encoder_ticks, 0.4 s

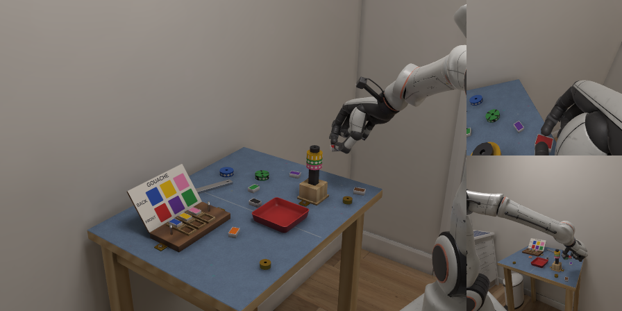R joints 36 -5 119 37 42 -37, 573 -186 120, 27 42 -87, 84 -54 0, 5, tips 24 45 155, 26 80 157, 9 63 93, -14 60 83, -30 58 75. Torso joints 340. Camera -340 874 739, 72 -56 -42, -62 -78 -3
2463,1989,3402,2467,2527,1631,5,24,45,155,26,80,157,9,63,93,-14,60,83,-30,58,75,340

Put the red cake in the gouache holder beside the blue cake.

2314,1931,3385,2213,2445,2079,0,25,53,152,27,73,154,9,63,89,-15,61,80,-31,59,73,340
